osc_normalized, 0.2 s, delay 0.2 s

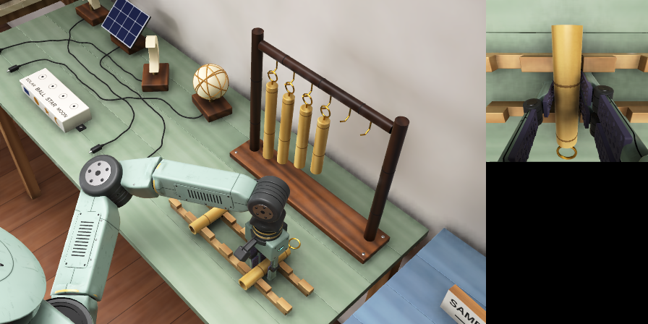R 647 -168 27, 1 0 -100, 21 98 0, 31. Camera 35 -533 1141, 56 39 -73, 58 -82 0

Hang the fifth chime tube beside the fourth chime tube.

[0.000, 0.000, 0.000, 0.000, 0.000, 0.000, 0.68]
